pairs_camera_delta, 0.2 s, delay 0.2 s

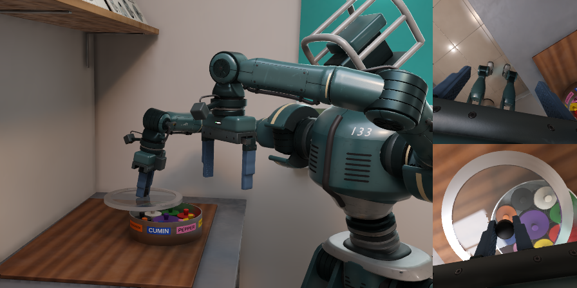R -208 135 1378, -21 96 21, 32 -13 94, 27. L 20 63 944, -3 99 16, -61 -14 78, 110. Base. Camera 1361, 3 -99 -15

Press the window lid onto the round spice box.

R: position x=+58 y=-5 z=+44 rotation rx=+0.2 ry=+1.4 rz=-0.1 grip=-27 | L: position x=+0 y=+0 z=+0 rotation rx=-0.1 ry=+0.0 rz=+0.1 | base forward=+0 left=+0 turn_left=+0.0
